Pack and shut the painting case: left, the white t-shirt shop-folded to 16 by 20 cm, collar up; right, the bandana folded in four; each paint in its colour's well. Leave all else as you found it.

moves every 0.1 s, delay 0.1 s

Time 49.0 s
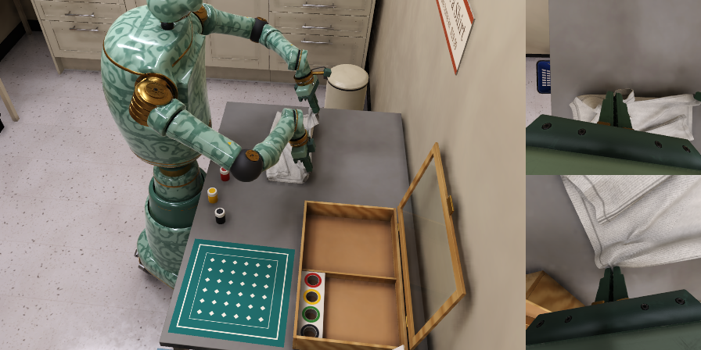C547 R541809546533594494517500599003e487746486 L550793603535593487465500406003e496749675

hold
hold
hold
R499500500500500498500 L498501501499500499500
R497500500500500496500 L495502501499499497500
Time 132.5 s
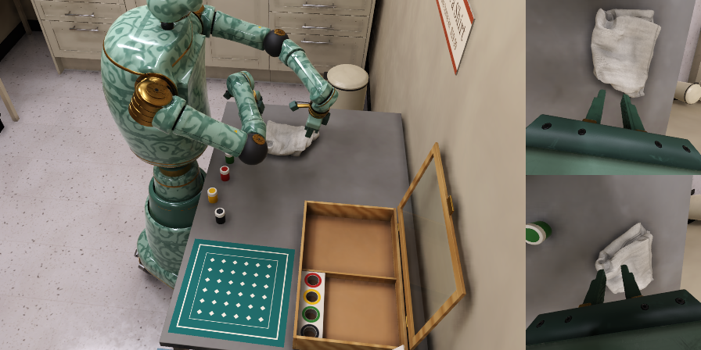C547 R497795589528595516528476593028e491751508 L540796578486595529529476593028e512733624

R500499503499495499500 L502499506498494499500
R500499503498493498500 L503499506498493499500
R501500504498492498500 L504500508497491499500
R501500505498490498500 L504500510496489499500
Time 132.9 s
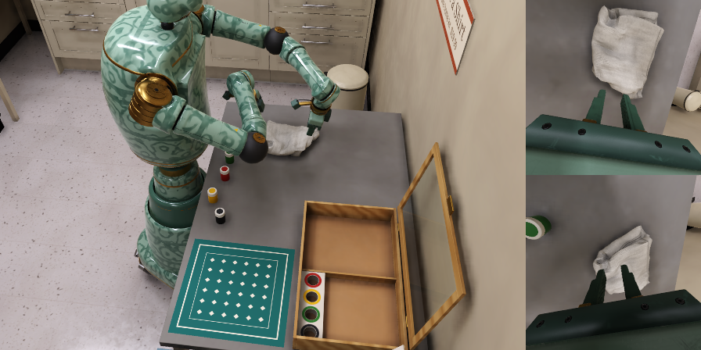C547 R497795590528595516520478596028e491750509 L542796580485596524520479596028e512733628

R501500506497488498500 L505500512496487500500
R501500506497487498500 L505501513495485500500
R501501507497486497500 L505501513495484499500
R501501508497485497500 L506502514495483499500
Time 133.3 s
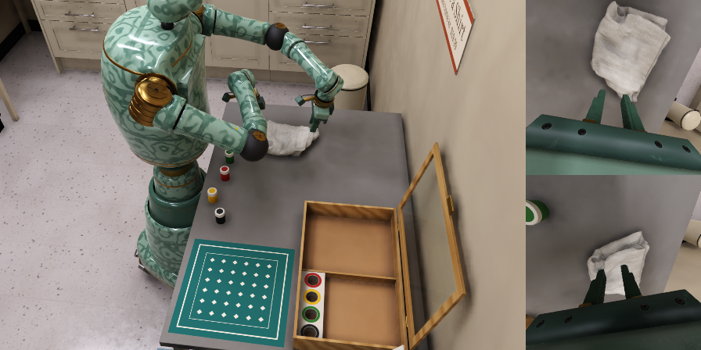C547 R498796593528594517501482598028e492750511 L544796585482597514499486599028e513734636

R501501508496485497500 L506502514494483499500
R501501508496485497500 L506502514494483498500
R501502508497484497500 L505502513495483498500
R501502508497484497500 L504502513494483499500
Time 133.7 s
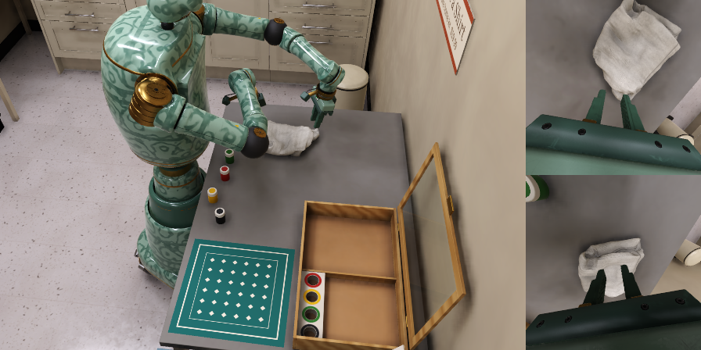C547 R498796596529594518478488597028e492750514 L547797591482598501473494596028e512735646

R501502508497485497500 L504503513494483499500
R502502509496485497500 L505503513494483499500
R502502509496485497500 L504503512495483499500
R502502509497485497500 L504503512495483499497
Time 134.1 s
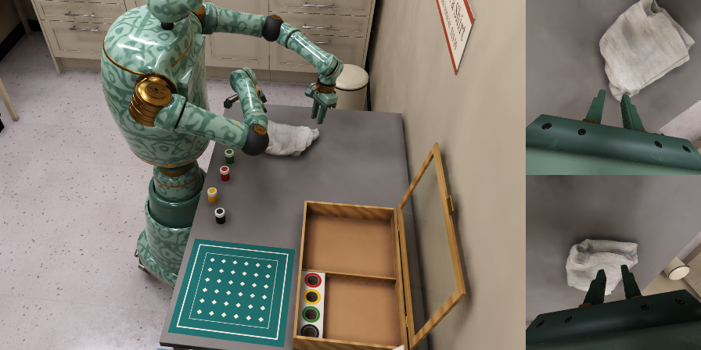C547 R499798600529594519455496589028e492749516 L549799597485598488449503586028e509737656

R501502509497484497500 L504503511494483499500
R501503509497485497503 L503504511494484499500
R502503509497485497500 L503504511494484500500
R502503509496485497500 L502504511494484502500
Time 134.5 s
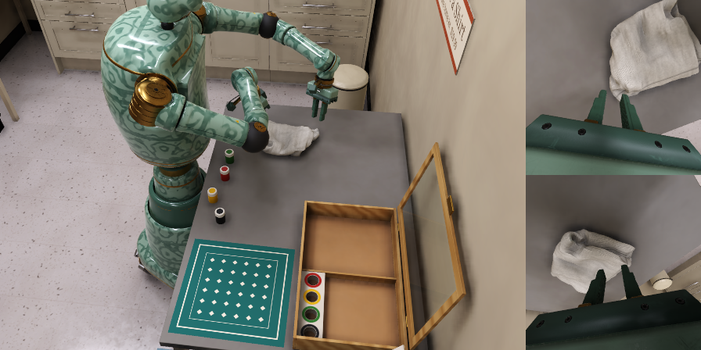C547 R500799604529593521436502577031e492749519 L551800602491597476429511570025e505739665

R501503509496485497500 L502504512493485504500
R501504509497485497500 L502505512493485506500
R502504509497485497500 L502506512493485507500
R502504509496485497500 L502507511492485507500
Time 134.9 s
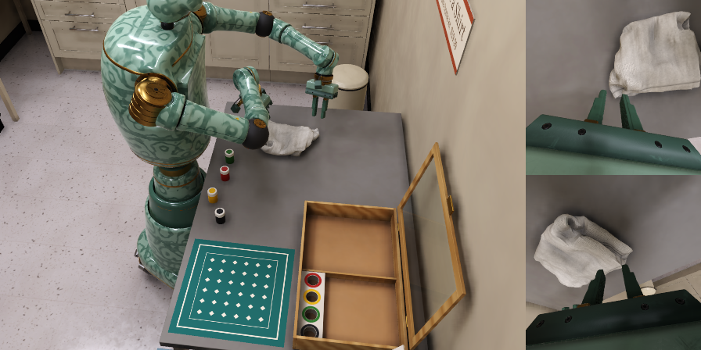C547 R501801608528593522420510560031e492749522 L552803607491593464414511550025e501742672

R502504510496485497500 L502508511492485507500
R502506510497485496500 L501510510492486506500
R502507509497485496500 L501511508493486506500
R501508509497486497500 L501512506493487506500
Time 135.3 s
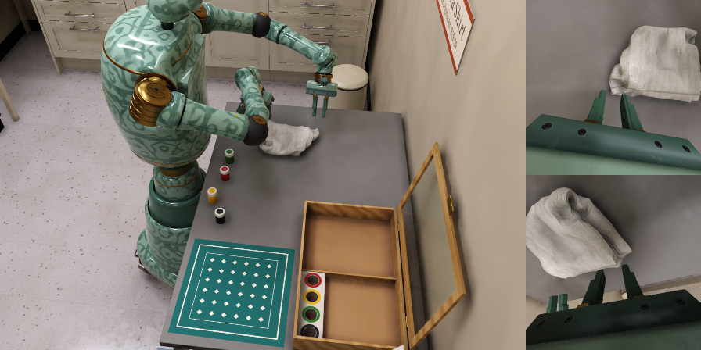C547 R502803612528593523410517539031e492749526 L553807612491587451404506529025e498745676

R502509509497488497500 L501512504494488505500
R502510508498490497500 L500512502495490504500
R503511505499493498500 L499513496497494503500
R503512504500496499500 L498515491
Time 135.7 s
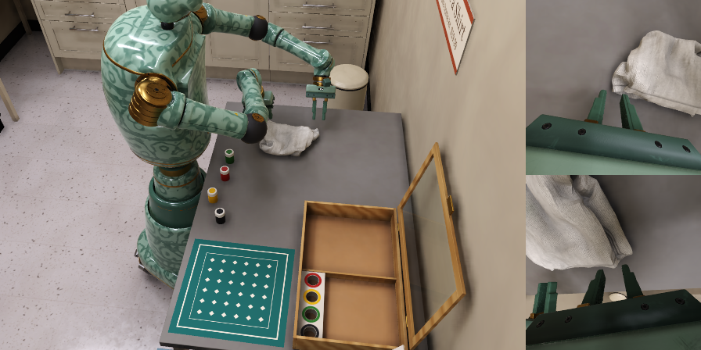C547 R503808616528593524405523522031e491750530 L553812613494582443401501512025e495749677

R503512504 L498515489
R503510503 L499512491
R501506501 L499506495
R500502500
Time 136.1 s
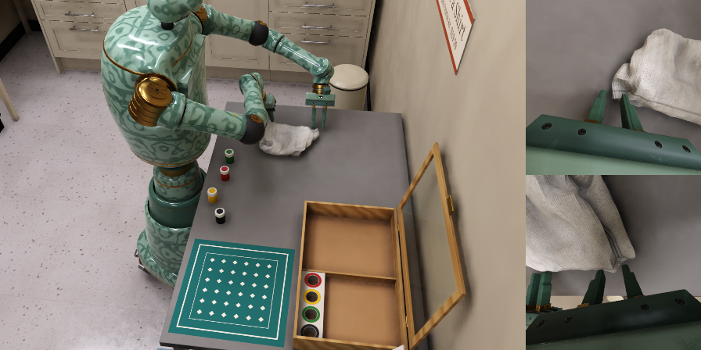C547 R505812618528593524405523520031e489752531 L553818609493582443401500512025e495752673

hold
hold
R500501500 L500501499
R501503501 L500502498
R502504501 L500502497
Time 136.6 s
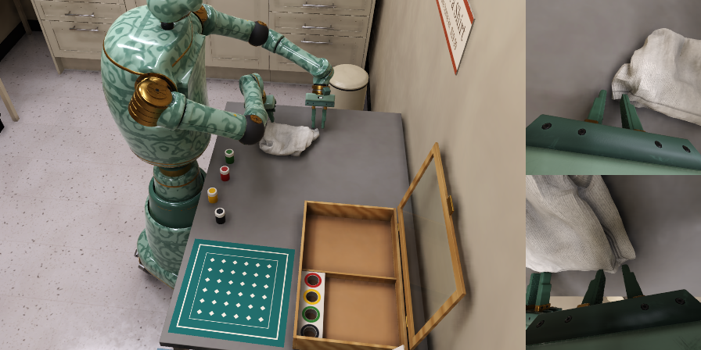C547 R505813618528593524405523520031e489752531 L553819609493582443401500512025e495752673

R502505501 L500503497
R501505501 L500503498
R501504501 L500502498
hold
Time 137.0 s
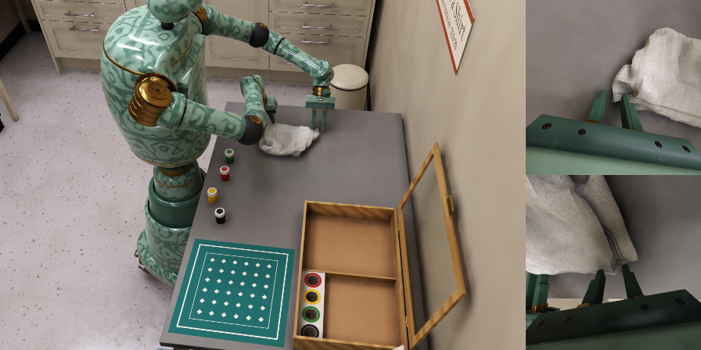C547 R506815618528593524405523520031e488753532 L553820607493582443401500512025e495753672

L499501499
R499499501500500500492 L499500500500500500494
hold
R500500500
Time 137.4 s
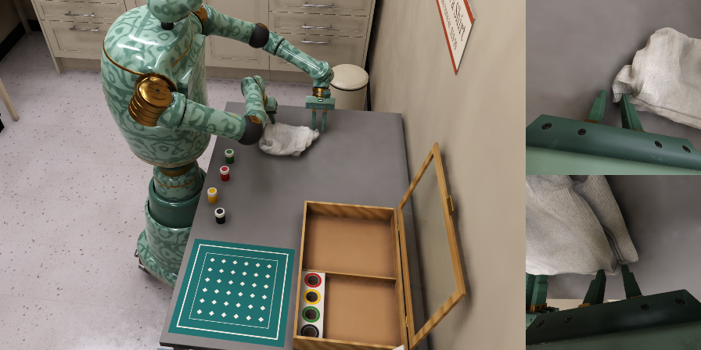C547 R506816618528593524405523520022e488754533 L553820607493582443401500512024e495753671

L499500500
hold
hold
R499500500500500500490 L500499500500500500494
R499500500500500500490 L499499500
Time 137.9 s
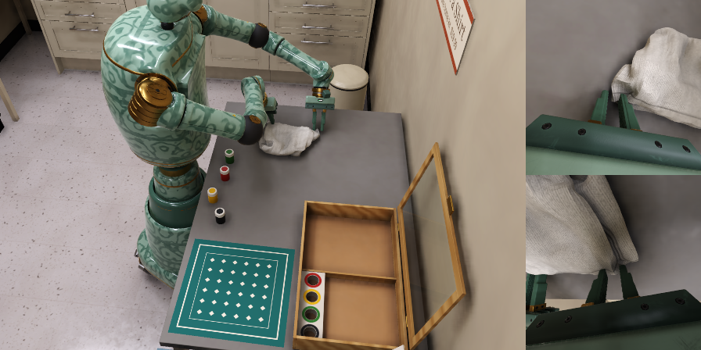C547 R506816618528593524405523520023e488754533 L553820607493582443401500512019e495753671

R500500500500500500492
L499500500
hold
R499499500500500499510
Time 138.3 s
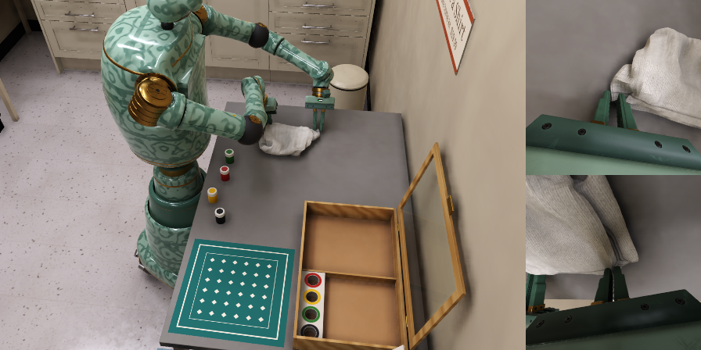C547 R506816618528593524405523520004e488754533 L552820607493582443401500512013e495753672

hold
R500500500500500500500
R500500500
hold
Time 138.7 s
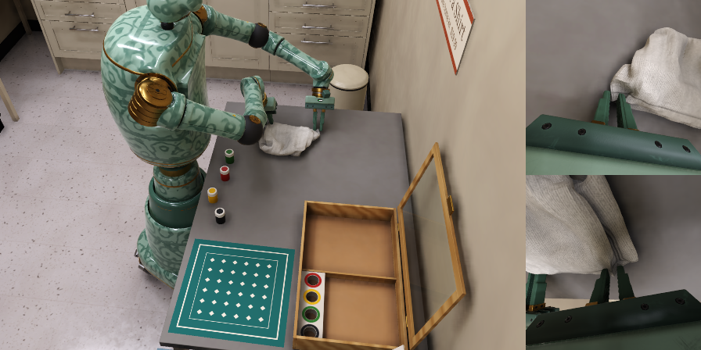C547 R506816618528593524405524520014e488754533 L552820607493582443401500512013e495753672

hold
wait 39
R499499500500500500494 L500500500500500500494
L499500500
R500500500
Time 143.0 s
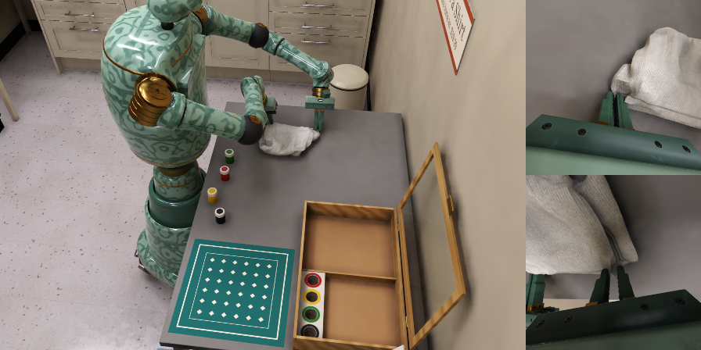C547 R506816618528593524405523520007e488754533 L553820607493582443401500512005e495753672

L499499500500500499503
hold
hold
hold
R499500499500500500495 L499500500500500500495
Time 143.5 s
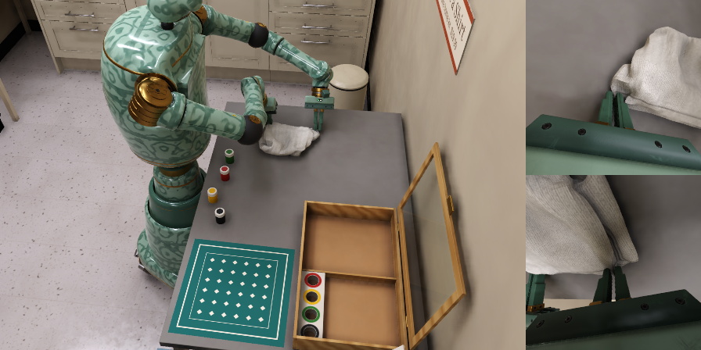C547 R506816618528593524405523520007e488754533 L552820607494582443401501512006e495753672

hold
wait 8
L500499499
hold
hold
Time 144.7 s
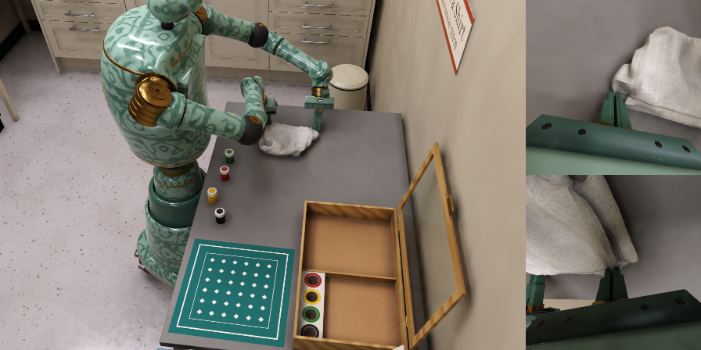C547 R506816618528593524405523520002e488754533 L552820607494582443401501512002e495754672

hold
R500495499 L499495499
R499489497501499500500 L499489498e503492504
R498483495502499499500 L499482497501501499500
